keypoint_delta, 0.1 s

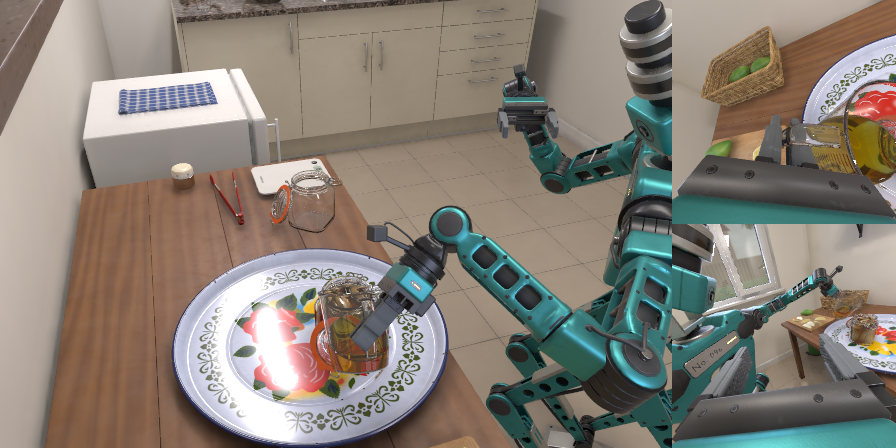R 424 518 1152, -13 7 -99, -99 5 13, 94. L 33 599 601, -65 61 -46, -9 54 84, 13. Camera 821, -1 55 83, 100 1 0

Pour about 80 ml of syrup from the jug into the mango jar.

R501500500 L497490514501489482499500504
